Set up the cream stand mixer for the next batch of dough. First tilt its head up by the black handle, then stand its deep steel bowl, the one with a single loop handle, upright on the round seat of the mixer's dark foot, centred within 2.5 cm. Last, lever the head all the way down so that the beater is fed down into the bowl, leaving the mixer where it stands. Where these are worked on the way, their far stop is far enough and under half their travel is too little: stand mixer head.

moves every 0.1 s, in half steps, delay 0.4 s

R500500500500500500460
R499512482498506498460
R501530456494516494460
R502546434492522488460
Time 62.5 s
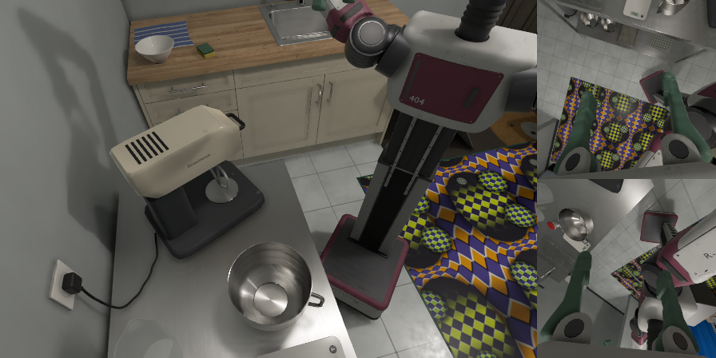C551 R533575426501597475568518571100e516563481 L642575334466590472430496571100e705566355

R503558418489528484460
R503566414485534484460
R505568416483536485461
R501570420481536483500
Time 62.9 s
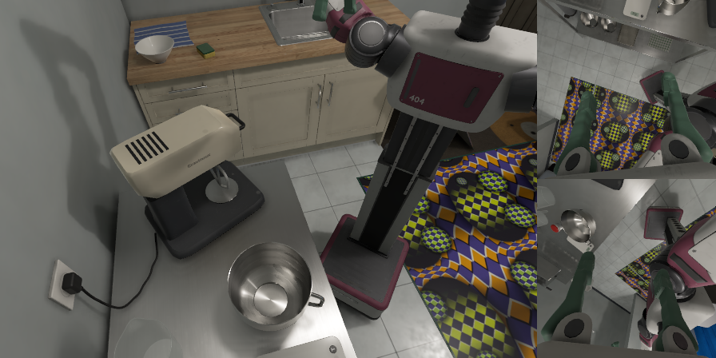C551 R533581418503596471576517563084e513563478 L642575334466590472430496571100e705566355

R495572422477538483500
R485574422475540483500
R477574423473538481500
R472574427469534479500
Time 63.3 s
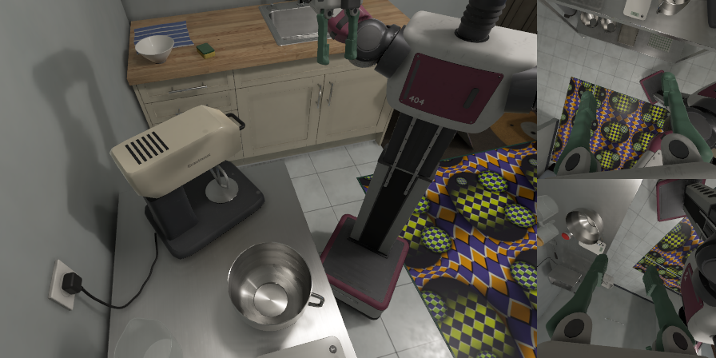C551 R533596399505592461591512539048e509564474 L642575333466590472430496571100e705566355

R468574431465530477500
R470572441463526473500
R472570451461520469500e458584501
R481556467465514471500e478556509
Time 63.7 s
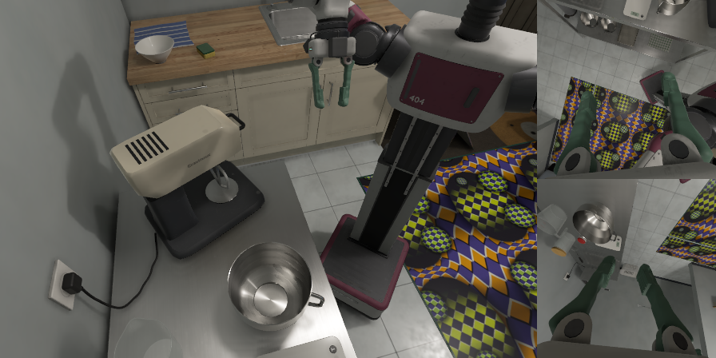C551 R529613383504582442599502510036e504567470 L642575334466590472430496571100e705566355

R479534485473512481500e510476496
R486520496482508487500e525420473
R498520500486504486500e506476490
R500520496485504484500e485560523
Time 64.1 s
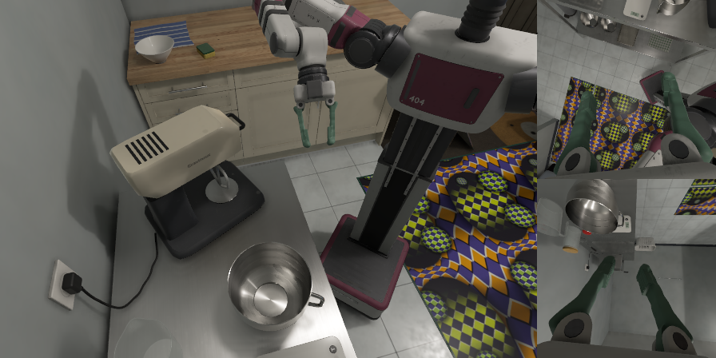C551 R523628372510561422598481497036e498580469 L642575333466590472430495571100e705566355

R492520500483504483500e483590539
R480520509481506485500e497578536
R476518513481510485500e503554530
R484518513481510485500
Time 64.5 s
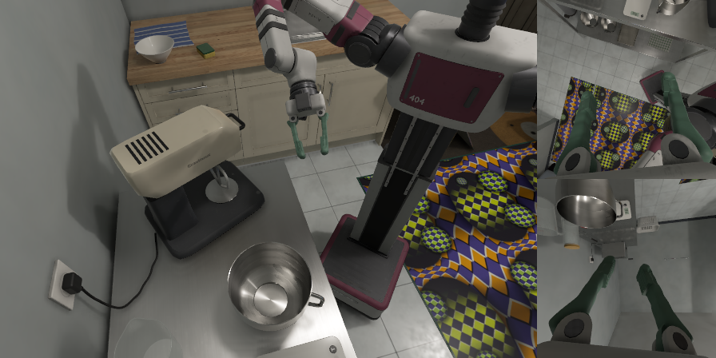C551 R522633371512549414595469496036e498578469 L643575333466590472430495571100e705566355

R486520512479510483500
R481528527473516475500
R471536543467526471500
R466538557463532473500
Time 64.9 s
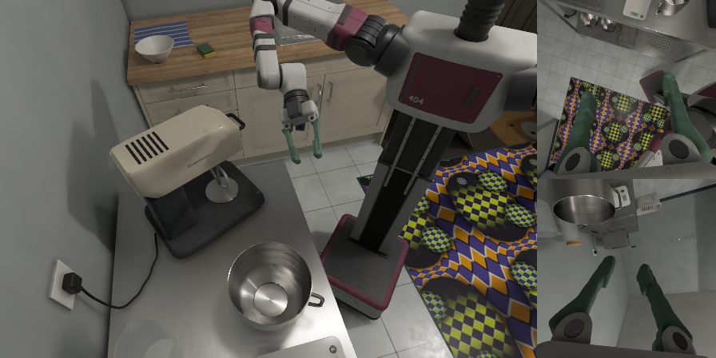C551 R517637374512534407590457496036e498592476 L641575334466590472430496571100e705566355

R464536565463534475500
R468532569465538477500
R474528567467540479500
R478522561467542481500
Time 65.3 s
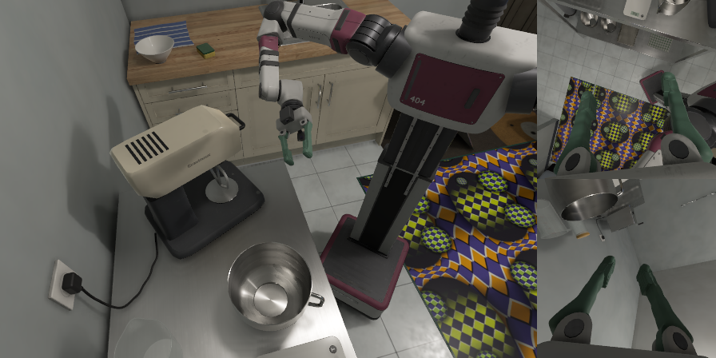C551 R511646384495505400577437493036e508612490 L642575333466590472430495571100e705566355

R480518557469542483500
R480514555469542483500
R478510553467544483500
R474504549467544485500
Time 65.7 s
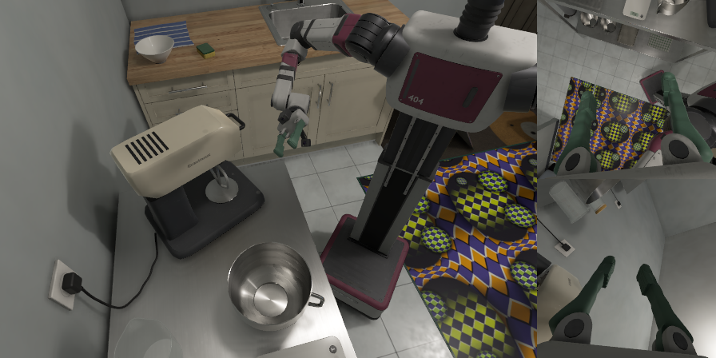C551 R505651399464482409563423490036e532631501 L642575334466590472430496571100e705566355

R473498543466542485500
R471494539464542485500
R469494535463540483500
R465492531463538481500
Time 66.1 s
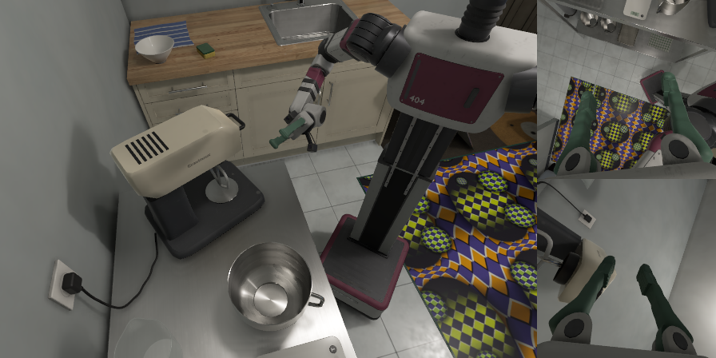C551 R501653410437469429552415491036e554644500 L642575334466590472430496571100e705566355

R463492529461536481500
R463496527463532481500
R465500521467526481500
R474502513473518485500
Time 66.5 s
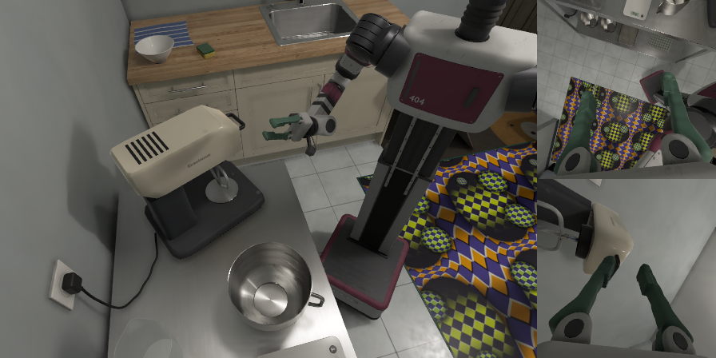C551 R494652418415463462539408502036e567655490 L642575334466590472429496571100e705566355

R486504506484510491500
R494502504494506496500
R500500502498502498500
hold
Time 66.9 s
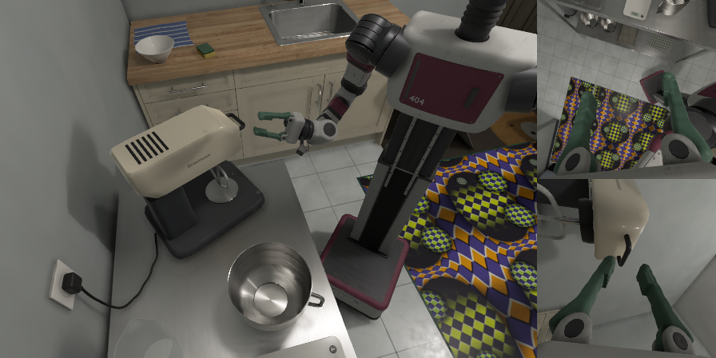C551 R486651423406469488528406519036e569662480 L642575333466590472430496571100e705566355

hold
R474492499
R452484500
R446482498
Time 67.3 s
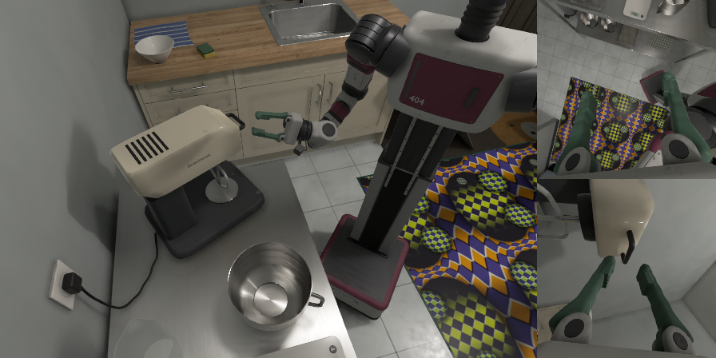C551 R486652423405471491526406522036e570663478 L642575334466590472430495571100e705566355

R450484498500500500464
R462488497
R474490499
R488494498
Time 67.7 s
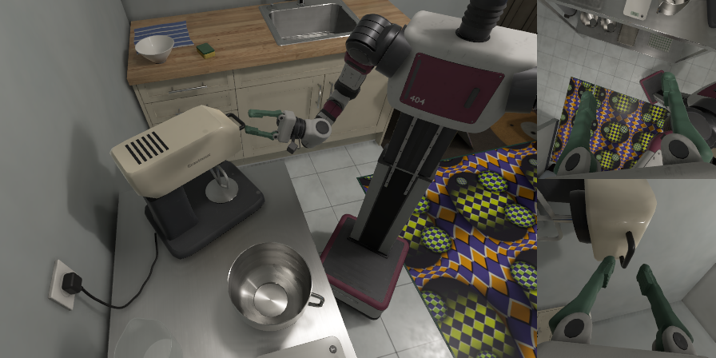C551 R478649423405471491526406522036e560663479 L642575333466590472430495571100e705566355

hold
hold
hold
hold
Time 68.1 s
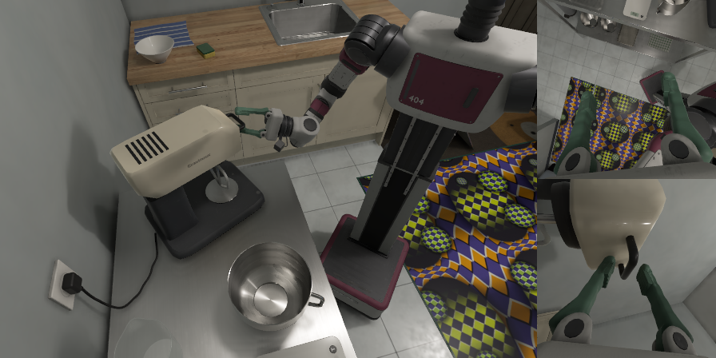C551 R471647422405471491526406522030e552662480 L642575334466590472430495571100e705566355

hold
hold
R494474496504500496500
R488444492508500492500
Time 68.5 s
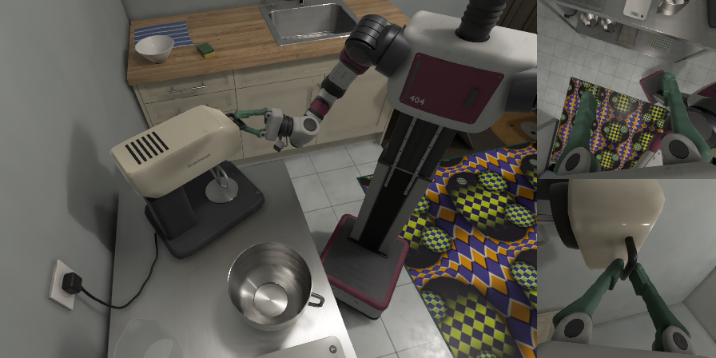C551 R471647422405471491527406522010e552662480 L642575334466590472430495571100e705566355

R482422487508500490500
R477416485510500490500
R473418481510500492500
R469420477510500492500
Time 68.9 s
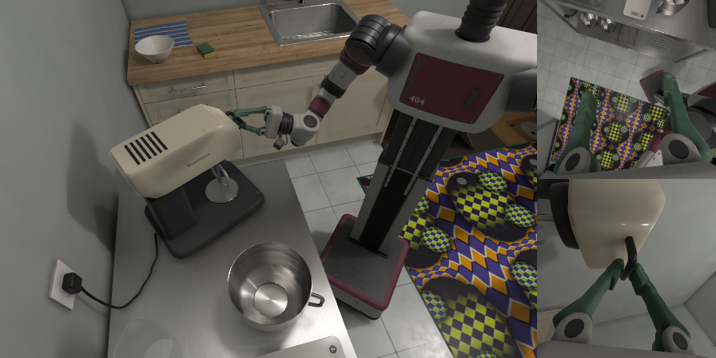C551 R470639421403477490521404518010e550662480 L643575333466590472430495571100e705566355

R465422473510500490500
R461426469512500490500
R457424467512500492500
R455428465510500492500
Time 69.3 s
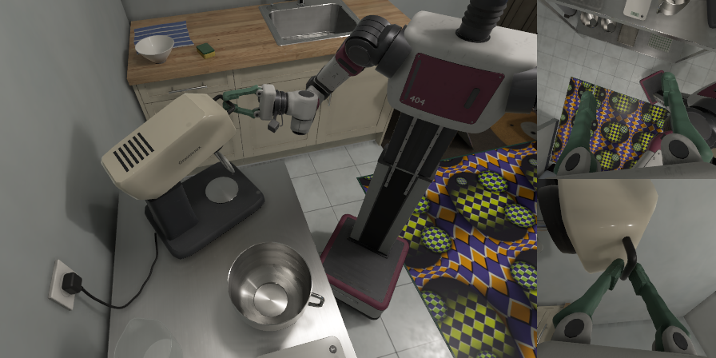C551 R464622416401488488511401510010e532660474 L642575333466589472430495571100e705566355

R451434464510502492500
R453440464510502492500
R459452467508500492500
R467462473504498496500
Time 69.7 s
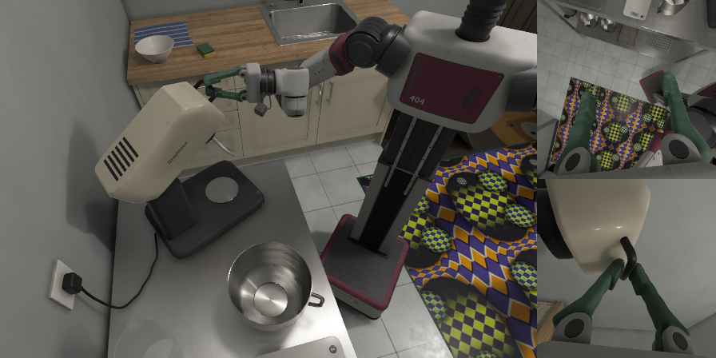C551 R456608410401498487502400502010e507645465 L642575333466590472430495571100e705566355

R475472481504500498500
R484484487504500498515
R492492494502500498500
R496496498502500498500
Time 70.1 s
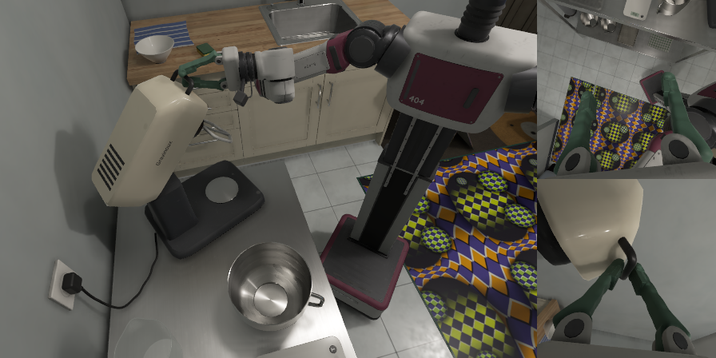C551 R446598402401507488494400496010e496634454 L642575333466590472430496571100e705566355

hold
hold
R498502498
hold
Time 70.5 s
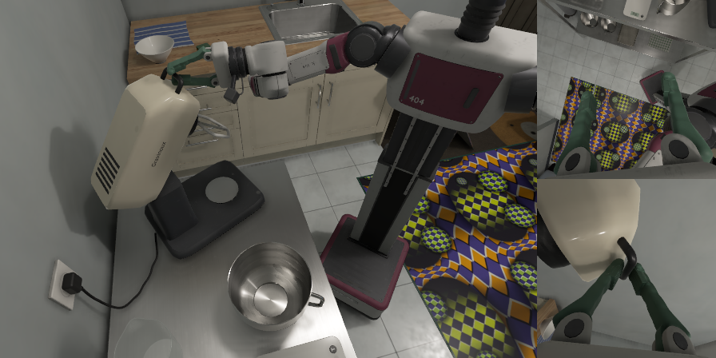C551 R444596400401509489491401493016e494633449 L642575334466590472430496571100e705566355

hold
hold
R532496505
R564494504498498500525
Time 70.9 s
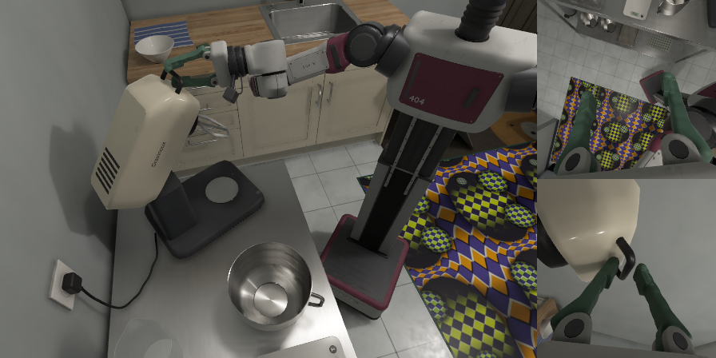C551 R443596400401509489491401493025e494633449 L642575333466590472430496571100e705566355

R580488485486496502500
R581488461474494501500
R574510440474490491500
R562534428479486481500
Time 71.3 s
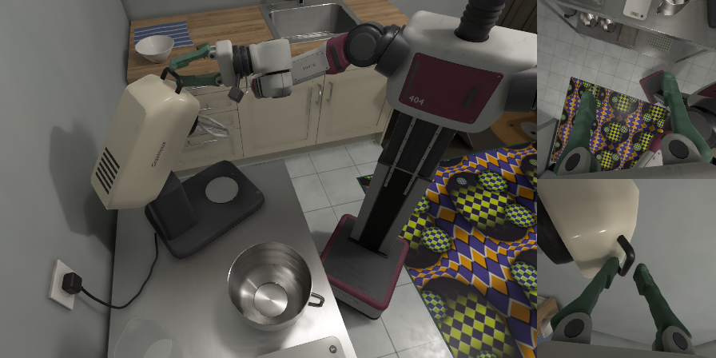C551 R450595400401509488491401494025e495636445 L642575334466590472430496571100e705566355

R548552426485482474500
R534562429491478472500
R524570435495478470500
R522576439497478470500
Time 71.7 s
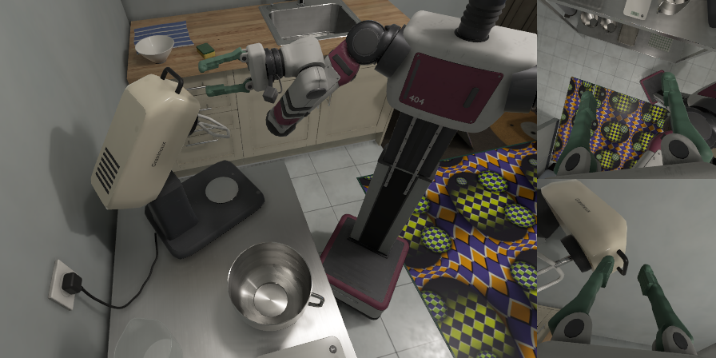C551 R466598389403513478485402511048e509649412 L642575333466590472429496571100e705566355

R524578441497480470500
R530578443497480468500
R534576447497480468500
R538574451497482468500
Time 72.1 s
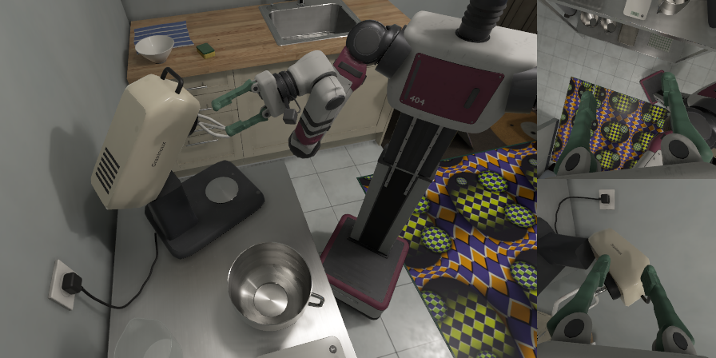C551 R473613374413531462462408511050e523655403 L642575334466590472429496571100e705566355

R545572455499482466500
R549566458499482466500
R553562458499482468500
R557558456499482468500
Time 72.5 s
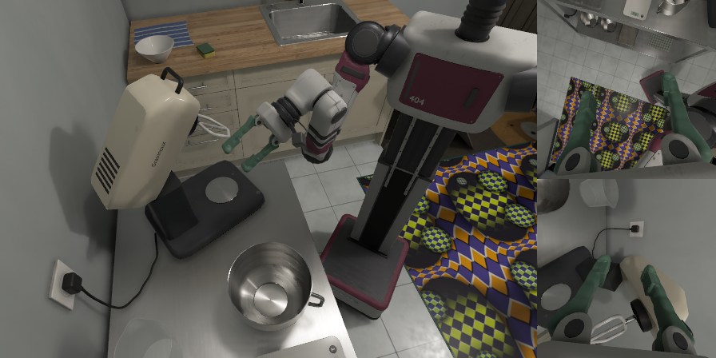C551 R480630361429550450440420506050e532660403 L642575333466590472430495571100e705566355

R561552454499482468500
R560550450501480470500
R558552448503478470500
R556556450505478470500
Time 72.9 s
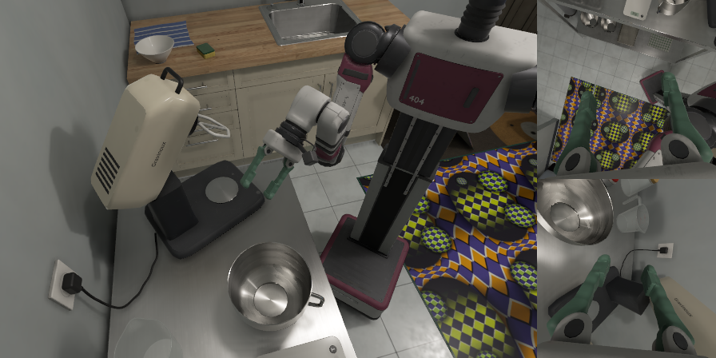C551 R492644352451564441422438497050e540662403 L642575334466590472430496571100e705566355

R553560454507480470500
R549562456507482470500
R545562465507486470500
R539558473507490472500
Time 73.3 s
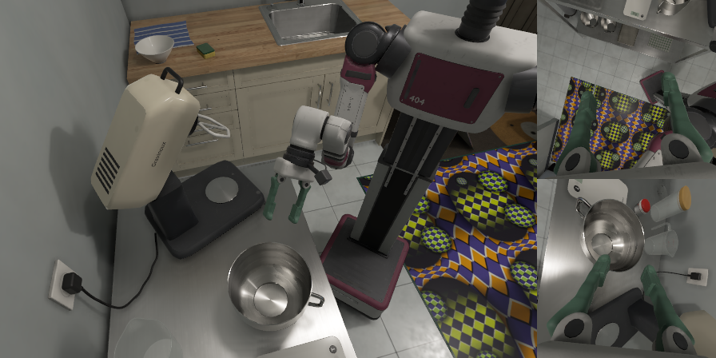C551 R505656340477574437411458483050e545663401 L642575333466590472429496571100e705566355

R529544481505492478500
R518528491503496484500
R508514498502498492500
R502504500
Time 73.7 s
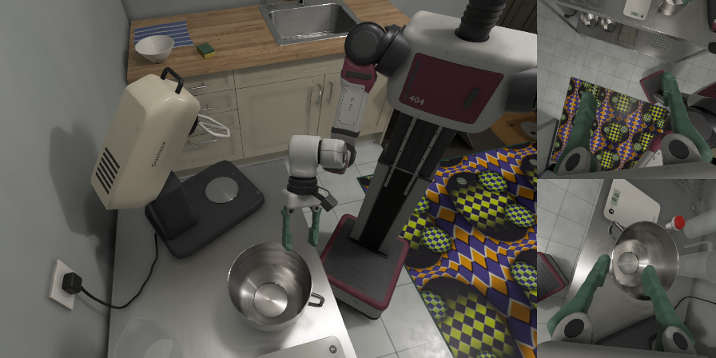C551 R515670332501581441406480471050e546663401 L642575333466590472430496571100e705566355

hold
hold
R500520496
R502544490
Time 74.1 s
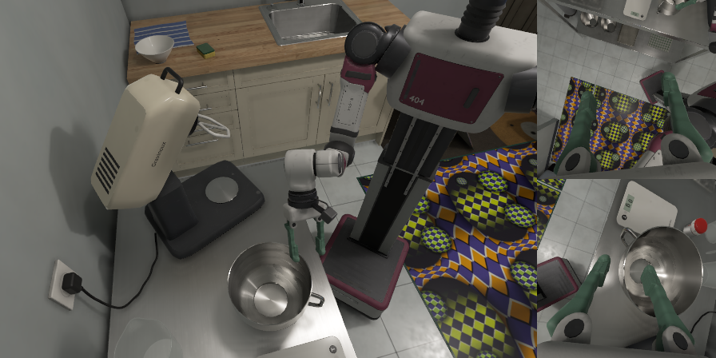C551 R518674330509581442406488469050e545663402 L642575334466590472430496571100e705566355

R502552488
R502550488
R502548490
R502544492500500500460
R502534492500500500460
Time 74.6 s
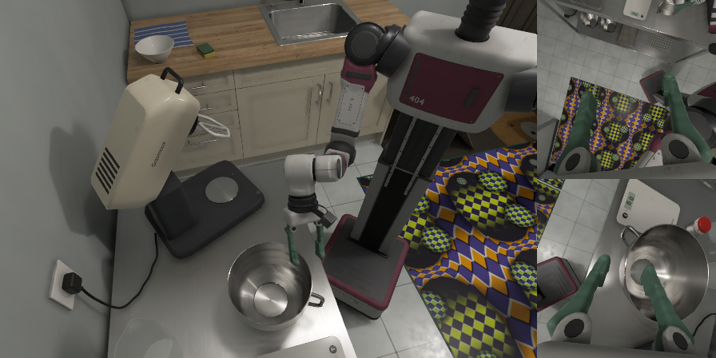C551 R518682329509581442406488469050e547665403 L642575333466590472430495571100e705566355

R500524494500500500460
R500512498
R500502500500500500460
R500500500500500500460
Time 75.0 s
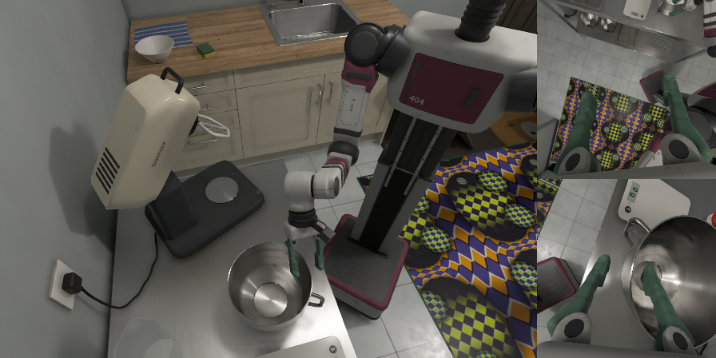C551 R518691327509581443406488468050e549665404 L642575333466590472430496571100e705566355

hold
hold
hold
hold
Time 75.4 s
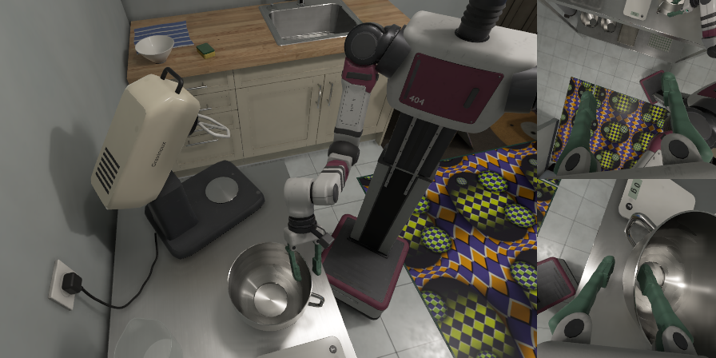C551 R518693326509581443406488469024e549666404 L642575333466590472430495571100e705566355

hold
hold
hold
hold
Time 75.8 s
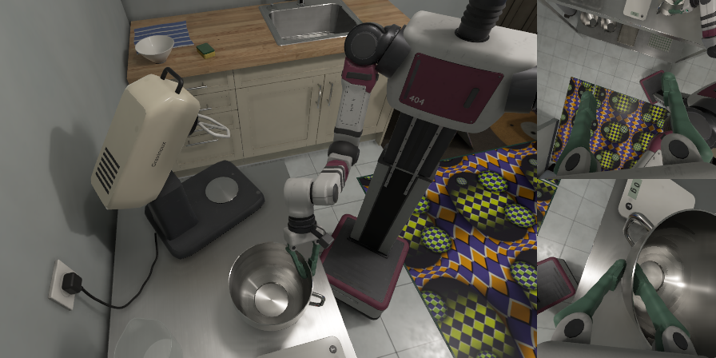C551 R518693326509581443406488469003e549666404 L642575334466590472430496571100e705566355

hold
R502498498
hold
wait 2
R502474500
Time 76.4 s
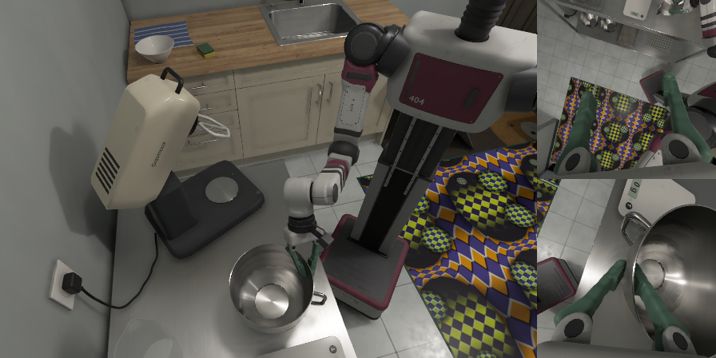C551 R518693326509581443406489469002e549665404 L642575334466590472430496571100e705566355

R502452500
R500446498498500502500
R498452502
R500468502
hold
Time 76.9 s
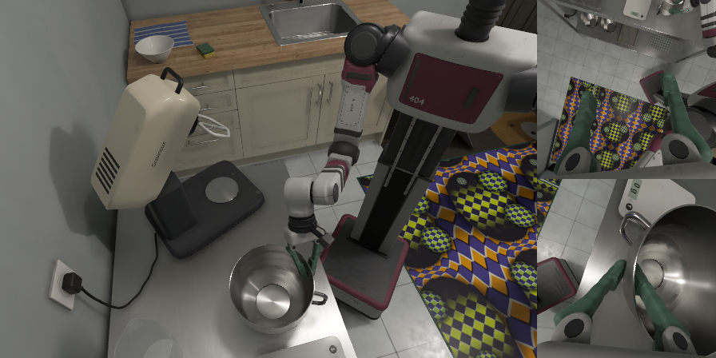C551 R519689326510582444406490468003e548665403 L642575333466590472430495571100e705566355

hold
hold
hold
R500496502496500506500
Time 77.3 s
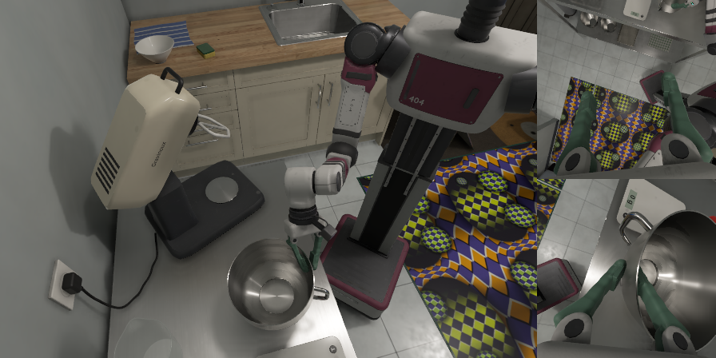C551 R519683326510582443406490469003e547663401 L642575333466590472430495571100e705566355

R497486516496504508500
R491468538494510512500
R484466561493518516500
R478480577491522518500
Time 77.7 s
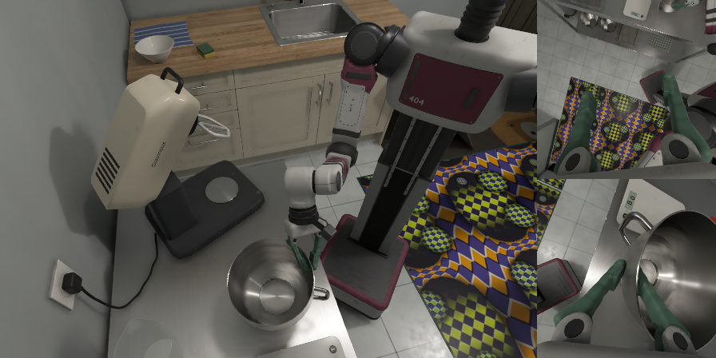C551 R518683326509582443406489469003e548664401 L642575333466590472430495571100e705566355

R471492583492524514500
R457496587496528508500
R447498588498530506500
R445500586500530504500
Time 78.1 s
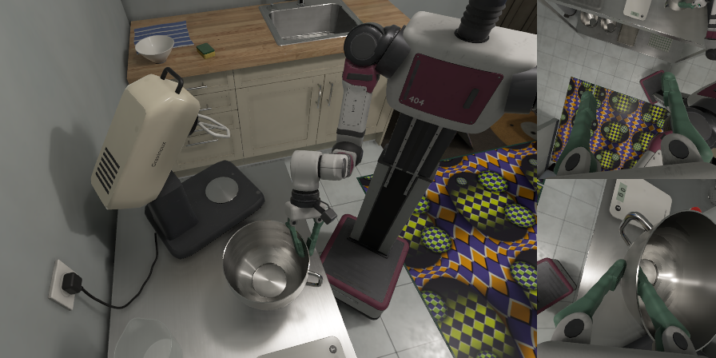C551 R515678337494579439404479482004e555668407 L642575333466590472430495571100e705566355

R445498584500528504500
R445496584500528504500
R445496584500528504500
R445496582500528504500
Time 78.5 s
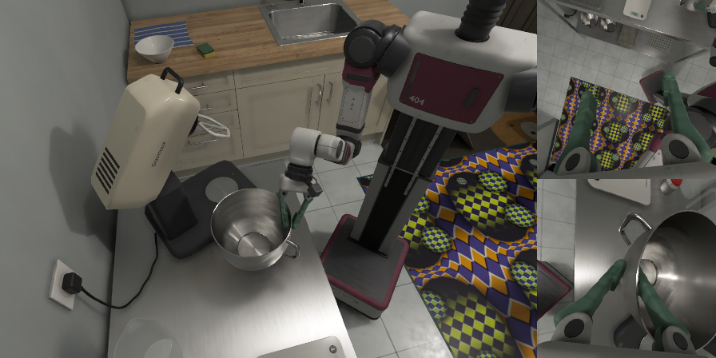C551 R505678356479578441403476504004e552672422 L642575333466590472430495571100e705566355

R445494582500528504500
R445496582502528506500
R446498576502526506500
R452498566502522506500
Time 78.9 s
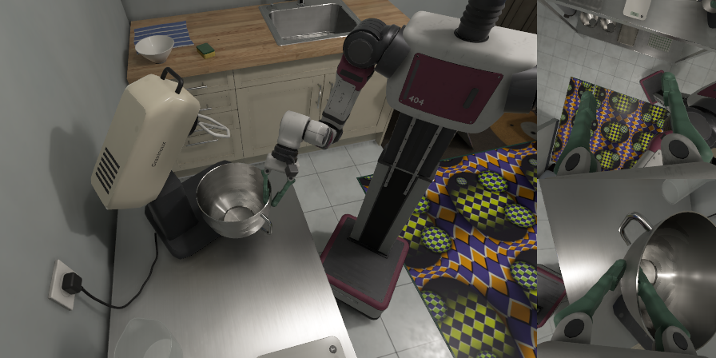C551 R492678374467578447406477525004e541672442 L642575333466590472430495571100e705566355

R464504553502518506500
R475510537502512506500
R485512523502508504500
R492516512
